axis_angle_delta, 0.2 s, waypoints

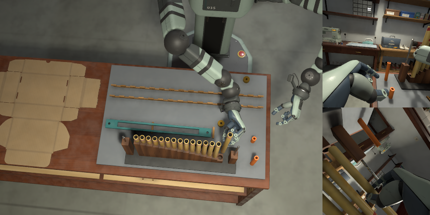R 669 62 195, 87 -49 0, 49 87 0, 6, tips 13 26 104, 13 51 105, 6 38 53, -9 36 47. L 544 251 146, 33 -77 -54, -94 -33 -10, 20, tips 13 -17 104, 13 -62 105, 5 -37 62, -9 -34 55. Base. Camera 1066 -74 1664, -33 -8 -94, -10 99 -5

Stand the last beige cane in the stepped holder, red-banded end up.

right position: 1.3 -0.8 -0.3; rotation: 0.25 -0.70 -0.67 0.3; gripper: 0.0; thumb: 0.1 0.9 -0.2; index: 0.1 -0.9 -0.3; middle: 0.0 0.0 0.0; ring: 0.0 0.0 0.0
left position: 0.0 -0.1 0.0; rotation: 0.93 -0.27 -0.24 0.1; gripper: 2.0; thumb: 0.0 0.0 0.0; middle: 0.0 0.0 0.0; ring: 0.0 0.0 0.0
base: 0.0 0.0 0.0
